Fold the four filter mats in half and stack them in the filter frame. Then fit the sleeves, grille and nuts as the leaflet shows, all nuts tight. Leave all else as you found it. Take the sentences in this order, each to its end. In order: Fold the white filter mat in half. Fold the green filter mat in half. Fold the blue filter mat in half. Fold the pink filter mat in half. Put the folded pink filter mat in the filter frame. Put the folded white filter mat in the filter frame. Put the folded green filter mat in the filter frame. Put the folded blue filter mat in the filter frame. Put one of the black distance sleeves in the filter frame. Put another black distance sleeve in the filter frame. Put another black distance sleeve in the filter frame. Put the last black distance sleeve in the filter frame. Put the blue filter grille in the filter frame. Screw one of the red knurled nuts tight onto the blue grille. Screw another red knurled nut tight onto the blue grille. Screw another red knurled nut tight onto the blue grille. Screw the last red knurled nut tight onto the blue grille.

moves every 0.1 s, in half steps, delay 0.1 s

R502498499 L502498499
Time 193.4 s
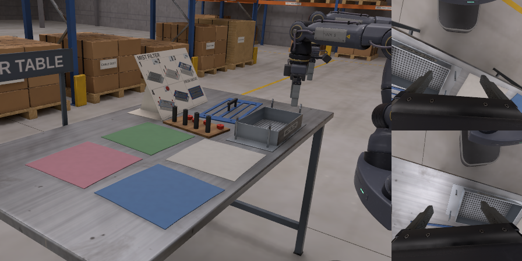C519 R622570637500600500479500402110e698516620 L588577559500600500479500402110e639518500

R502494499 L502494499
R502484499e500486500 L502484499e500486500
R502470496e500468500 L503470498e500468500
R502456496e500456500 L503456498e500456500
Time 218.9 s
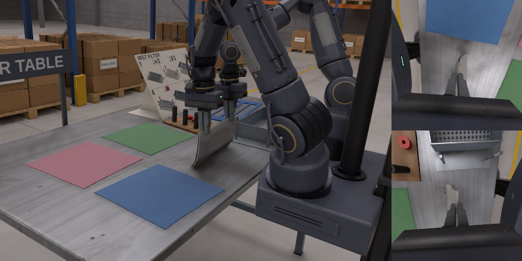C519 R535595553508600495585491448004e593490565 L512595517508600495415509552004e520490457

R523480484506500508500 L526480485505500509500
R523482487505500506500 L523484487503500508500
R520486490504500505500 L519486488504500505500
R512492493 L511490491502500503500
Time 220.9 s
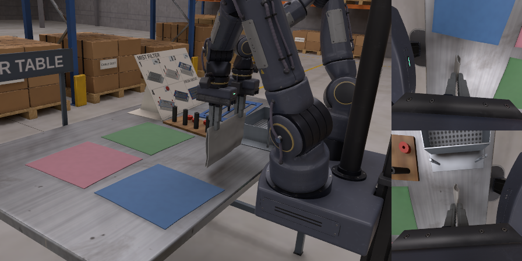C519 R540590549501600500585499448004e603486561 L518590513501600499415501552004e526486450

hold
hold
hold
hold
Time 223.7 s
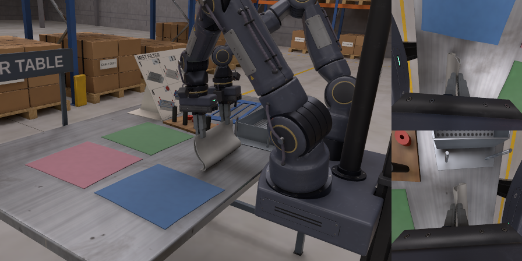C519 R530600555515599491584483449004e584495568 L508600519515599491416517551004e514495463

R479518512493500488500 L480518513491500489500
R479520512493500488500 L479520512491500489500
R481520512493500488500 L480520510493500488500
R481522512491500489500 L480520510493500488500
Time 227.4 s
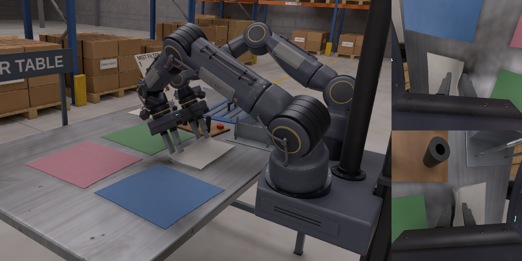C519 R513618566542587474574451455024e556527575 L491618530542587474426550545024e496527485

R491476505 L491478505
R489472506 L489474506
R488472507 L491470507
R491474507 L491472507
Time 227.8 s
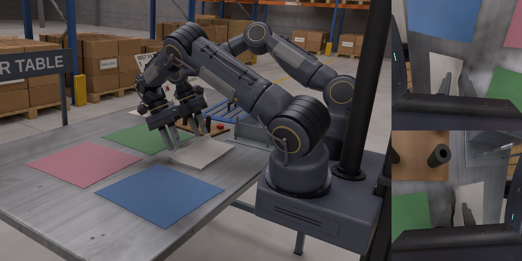C519 R511614567542587474574451455024e556527574 L489614531542587474426550545024e496526485

R495482504 L494482505
hold
hold
hold
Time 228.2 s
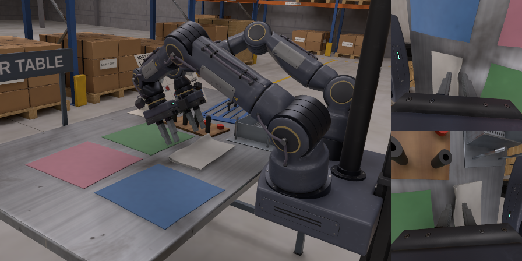C519 R509610568542587474574451455024e555527574 L487610532542587474426550545024e497526485

R492486506502502506504 L489486506504502505504
R481472512507504512509 L474472513509504511509
R471462518511506517500 L463460521511506517500
R465462520512506519516 L457462523512506519516
R457464526513506520500 L450464530515506522500
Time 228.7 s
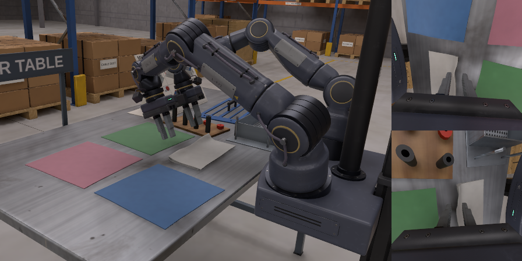C519 R505606571535591477576458451026e557523573 L482606535536591477424542549024e498523485

R450468530515506522507 L442468533516506523511
R446480532515504522500 L440478537515504522500
R441490539515502522504 L437490540515502522504
R440500540513500520500 L437502542513502520500
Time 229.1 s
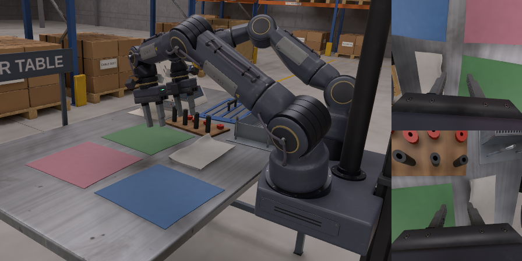C519 R495600577520597485579475444047e557521571 L470599542520597486421525556046e499522486

R437506542515500519503 L435506544513500520503
R439512543514500517500 L439512543512500516500
R444516539510500515500 L445516541511500514503
R452520536508500514500 L452520536508500514500
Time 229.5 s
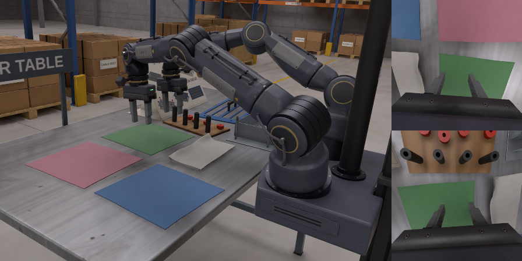C519 R482601586507600495581491443054e553527570 L457601551508600495419509558053e499529492

R461518531507500509500 L461518528507500512500
R478510517505500506500 L480510516
R494504505502500503503 L494502505
hold
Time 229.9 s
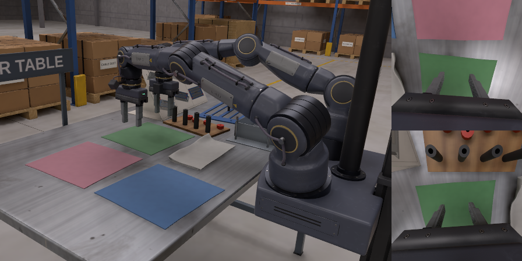C519 R473605592501600499582499442054e548537569 L448605557500600500419501558056e499539497

R503498498
hold
hold
hold
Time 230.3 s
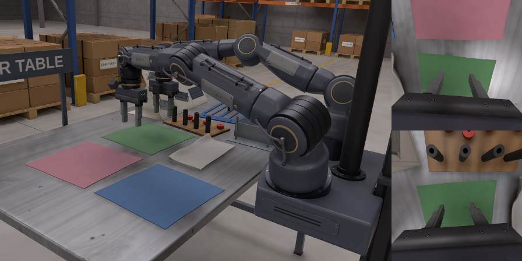C519 R473605592500600500582500442057e548537569 L448604558500600500419500558056e499540498

hold
hold
L505498496
hold
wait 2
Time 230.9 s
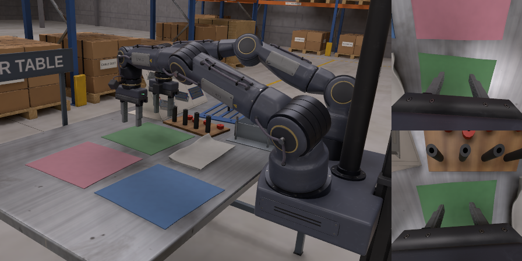C519 R473605592500600500582500442057e548537569 L448604557500600500419500558056e499539497

R504510499 L504512499
R504524499 L504524499
R506536501 L504538499
R506542501500502500500 L506542501
R506544501 L506546501
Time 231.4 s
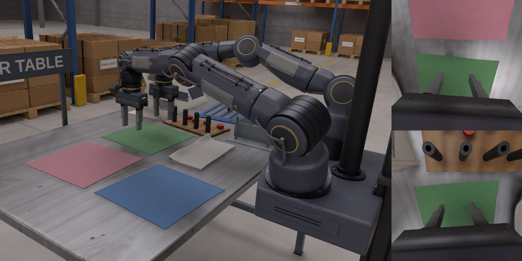C519 R473609592500600500582500442057e548538569 L449609558500600500419500558056e498540497

R506542501 L504542502
R504538502 L504540502
R504530502 L503530500501500502500
R504516499 L503518498
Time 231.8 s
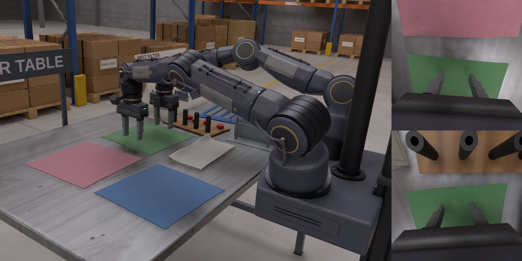C519 R474618593500600500581500442057e547541571 L449618559500600500419500558056e498545498

hold
hold
hold
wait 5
R504500499 L503500498
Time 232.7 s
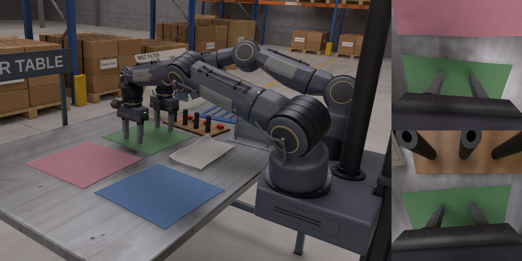C519 R474620593500600500581500442057e547542571 L449621559500600500419500558056e498545498

R504502499 L503502498
R503504498 L503504498
R502506499 L503506498
R502506499 L503506498
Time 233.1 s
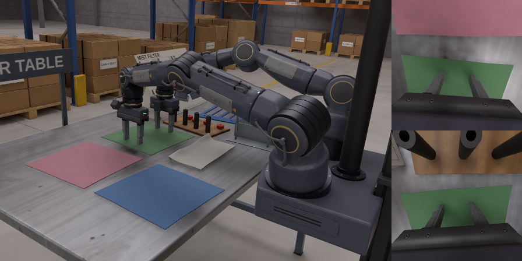C519 R474621593500600500581500442057e547542571 L449621559500600500419500558056e498545498

R503506500 L502506499
R503506498500500500497 L502506499
hold
R503506498 L503506498
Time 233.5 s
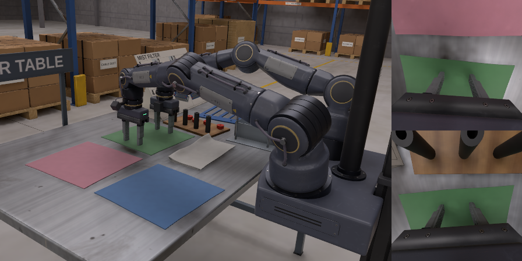C519 R474622593500600500581500442057e547543571 L449622559500600500419500558056e497546498

R503506498500500500496
R504506499500500500496 L502506499500500500492
hold
L503504498
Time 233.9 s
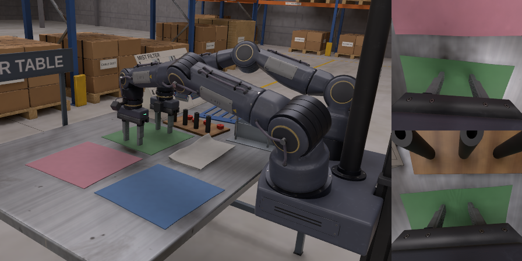C519 R474622593500600500581500442050e547543571 L449622559500600500419500558056e497546499

hold
hold
hold
R502504499500500500493 L502504499500500500496
hold
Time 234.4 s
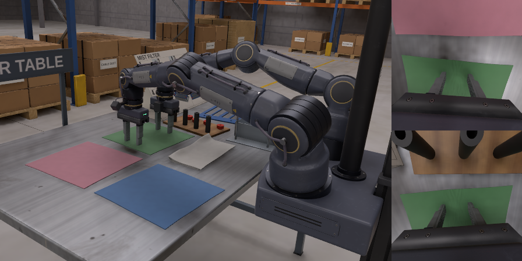C519 R474622593500600500581500442050e547543571 L449622559500600500419500558049e497546498

hold
R504506499502500499504
hold
hold
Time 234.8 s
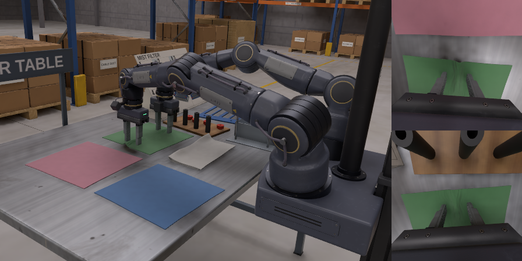C519 R474622593500600500581500442044e547543571 L449622559500600500419500558045e497546498

R503504498500500500496 L502506499500500500494
hold
R503506498 L503504498
hold
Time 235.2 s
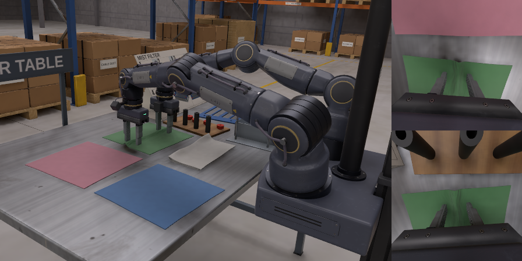C519 R474622593500600500581500442044e547543571 L449622559500600500419500558045e498547499

hold
hold
R502506499500500500494 L502506499500500500495
hold
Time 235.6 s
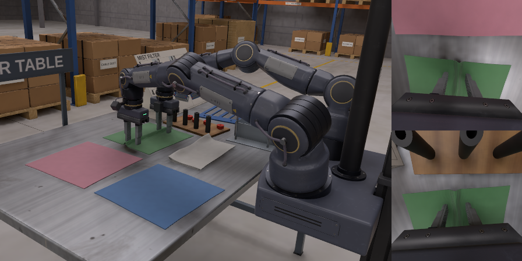C519 R474622593500600500581500442040e547543571 L449622559500600500419500558039e497546498

R503504498 L503504498
hold
R503506498500500500495 L503504498500500500495
hold
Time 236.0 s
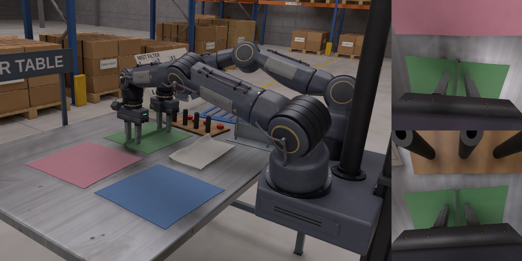C519 R474622593500600500581500442034e547543571 L449622559500600500419500558034e497546498

hold
L502506499
R504506499499500498494 L502506499500500500495
hold
L503504498
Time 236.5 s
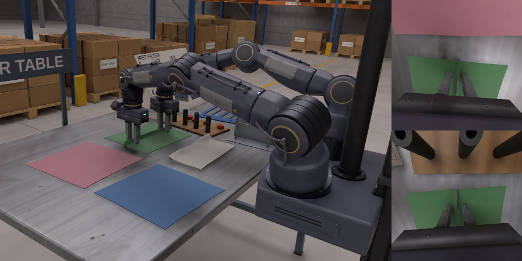C519 R474622593500600500581500442024e547543571 L449622559500600501419499558025e497546499

hold
R502506499500500500495 L503506498500500500494
hold
R503504498
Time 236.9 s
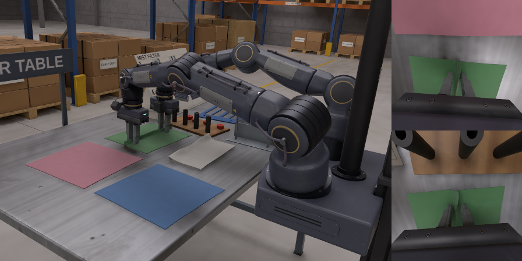C519 R474622593500600500581500441020e547543571 L449622559500600501419499558020e497546498

hold
R503506498500500500494 L503504498499500498494
hold
L503506498500500500500
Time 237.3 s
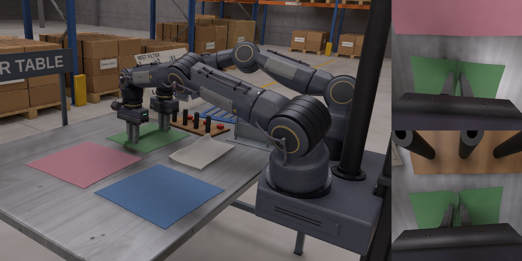C519 R474622593500600500581500441014e547543571 L449622559500600500419500558015e497546498

hold
R504506499500500500495 L503504498500500500494
hold
L503506498
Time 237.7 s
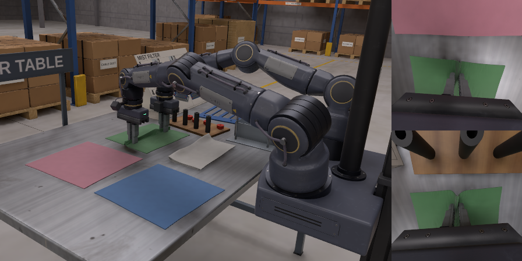C519 R474622593500600500581500441010e547543571 L449622559500600501418499558009e497546498

hold
R504504499500500500497 L503504498500500500497
R504506499500500500497 L503506498500500500504
L503506498500500500509
hold
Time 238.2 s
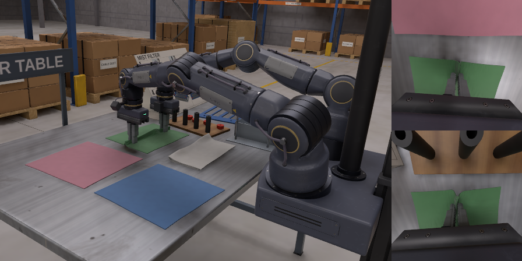C519 R474622593499600500581500441006e547542571 L449622559500600501418499558006e497546498

L503504498499500498490
R503506498500500497490
L503506498
hold
hold
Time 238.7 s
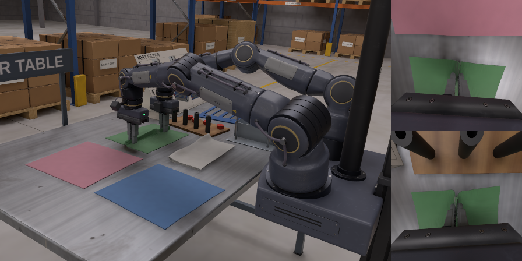C519 R474622593500600500581500441004e547543571 L449622559500600501418500558005e497547499

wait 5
R504496499 L503498498
R504488499500498500500 L505488496
R504480499 L505480496
R503474498 L503474498
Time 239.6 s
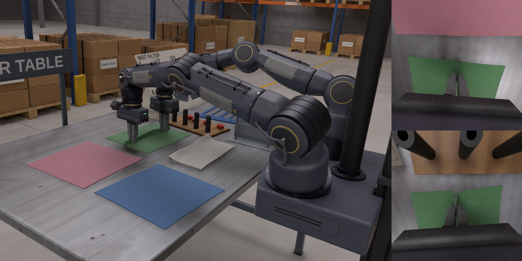C519 R474621593500600500581499442004e547543571 L449622559501600500419500558004e498546498

R503470498 L505472496
R503470498 L505470496498500501500
R505468496 L503468495
R505468496 L506468495
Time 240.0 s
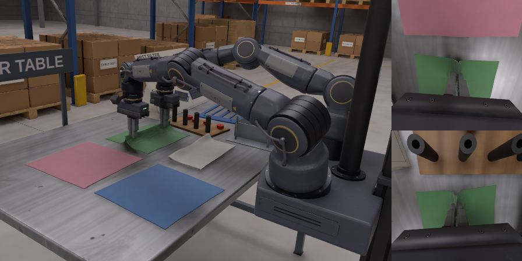C519 R474616593500600500581500442004e548539571 L450616558500600500419500558004e498542498

R505464496 L506464495
R506464495 L508462494
R509462495 L508462494
R511460494 L509460493
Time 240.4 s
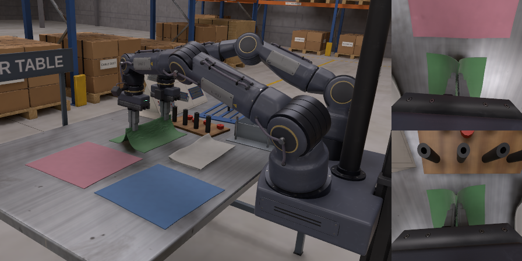C519 R475609592500600500582500442004e549535570 L450609558500600500419500558004e499538497

R514458492 L514460492
R516458488 L516458488
R517460486 L519460485
R520462487 L519462485
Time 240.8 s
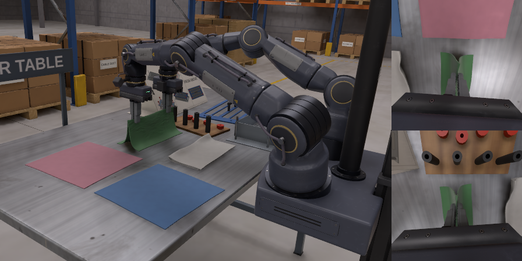C519 R477601591500600500581500442004e552529570 L452601556500600500419500558004e500531494

R523468484 L522468485
R525474483 L525474483
R528476480 L529476479
R531478478 L533478477
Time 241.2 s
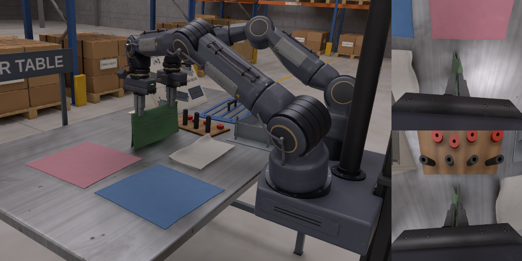C519 R481594588500600500581500442004e556521570 L456594553500600500419500558004e501523490

R536480474 L536480474
R537482473 L537482473
R539486475 L537486473
R539490475 L537490473
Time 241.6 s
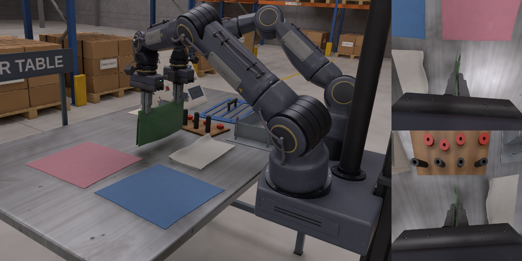C519 R488590583500600500582500442004e563512569 L463590548500600500419500558004e504514483

R534494476 L534494476
R533498477 L533498477
R533498477 L533498477
R531498478 L531498478
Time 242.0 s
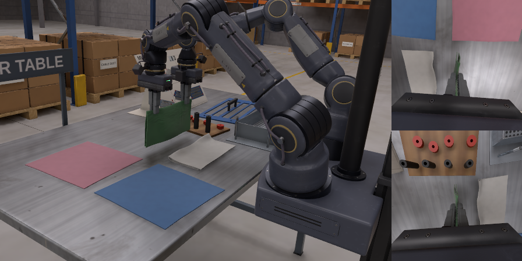C519 R495589578500600500582500442004e569506568 L470589543500600500419500558004e507507478

R529498479 L529500479
R528500480 L528500480
R526502482 L525500480
R526500482 L525500480
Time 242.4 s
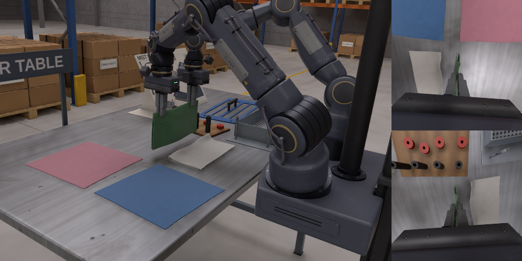C519 R501589574500600500581500442004e574502568 L476589539500600500419500558004e509503473

R525500483 L523500484
R522500485 L522500485
R520502487 L520502487
R517502486 L517502486
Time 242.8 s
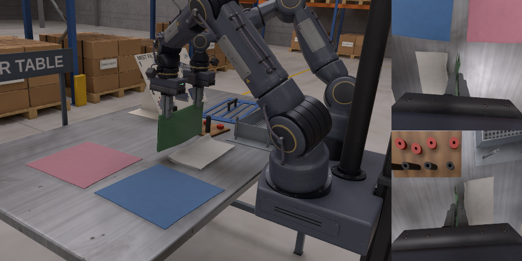C519 R506590571500600500581500442004e577499567 L481590536500600500419500558004e511500470

L511500491
R505500496
hold
hold
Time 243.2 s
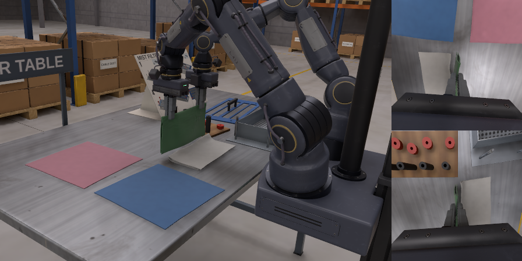C519 R508590569500600500582500442004e579498566 L483590534500600500419500558004e512499469

hold
hold
hold
L500498500
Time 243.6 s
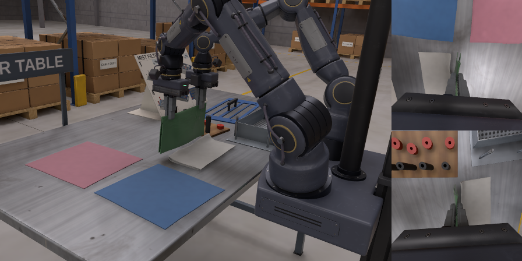C519 R508590569500600500582500442004e579498567 L483590534500600500419500558004e512499469

hold
hold
hold
hold
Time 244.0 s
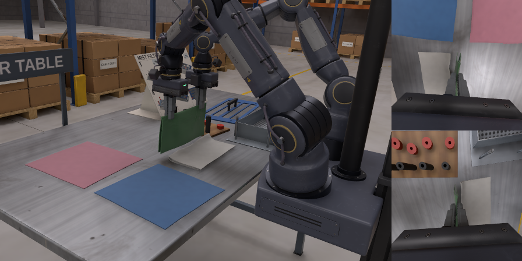C519 R508590569500600500582500442004e579498567 L483590534500600500419500558004e511499469

hold
hold
hold
hold
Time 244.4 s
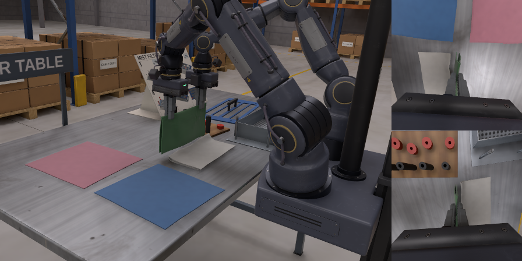C519 R508590569500600500582500442004e579498567 L483590534500600500419500558004e511499469

hold
hold
hold
hold
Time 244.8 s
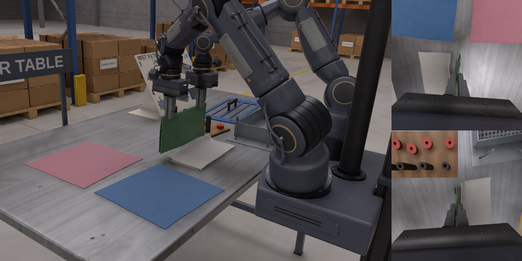C519 R508590569500600500582500442004e579498567 L483590534500600500419500558004e511499469

hold
hold
hold
R498504501 L500506503
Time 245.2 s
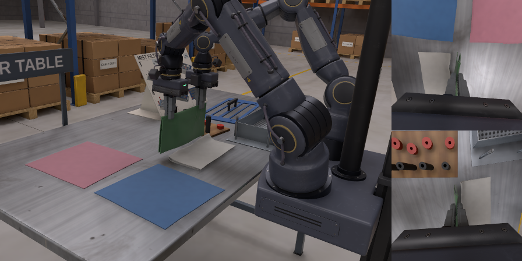C519 R508590569500600500582500442004e579498567 L483590534500600500419500558004e511499469

R494510502 L497512505
R491514505 L492514506499500498500
R489514506499500498500 L492514506
R488514507 L491514507500500497500
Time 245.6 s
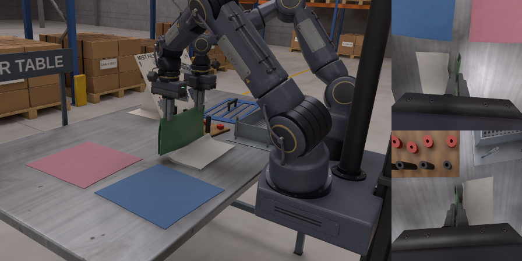C519 R506592570500600500581499442004e577499567 L481593536501600499419501558004e510500471

R488514507499500498500 L487516510500500497500
R486514511498500497500 L485516510498500497500
R484516512498500497500 L483514511498500497500
R481516515498500497500 L481514512496500495500
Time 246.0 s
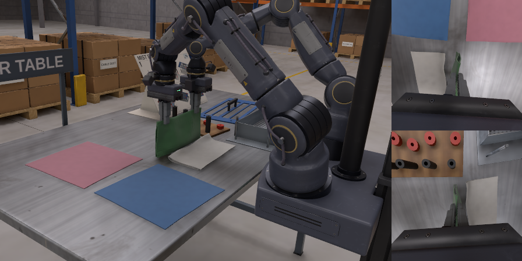C519 R503596572503600498581497442004e573502568 L478596538503600498419503558004e508504474

R480514513496500495500 L481516515496500495500
R478514515496500495500 L480516516496500495500
R478514515496498495500 L478514515498500497500
R478514515496498495500 L478514515498500497500
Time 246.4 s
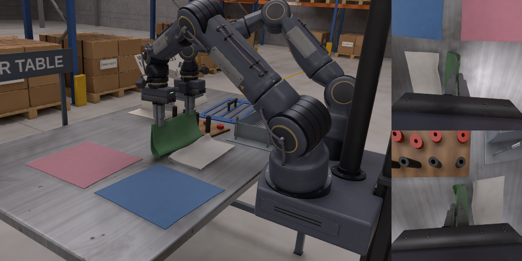C519 R498599576506600496581493442004e567508570 L474600541506600496419508558004e504510479

R478516515496500495500 L478516515496500495500
R480518516 L478518515496500495500
R480520516498500497500 L480520516496500495500
R480522513498500494500 L481522515
